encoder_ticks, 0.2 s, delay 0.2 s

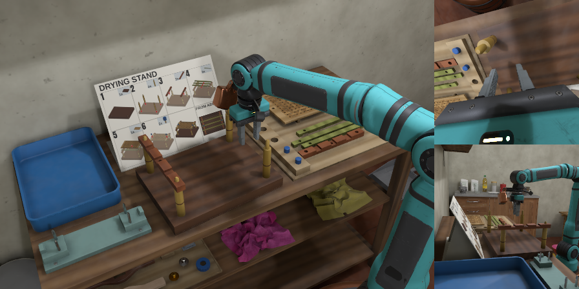R joints -13 -9 108 0 80 12, 554 113 166, 0 1 -100, -1 100 1, 40. Base. Camera -347 675 975, 70 -35 -62, -48 -88 -4
1903,1948,3276,2052,2964,2187,40,0,0,2048

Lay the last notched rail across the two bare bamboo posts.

2046,1932,3313,2045,2944,2051,40,0,0,2048
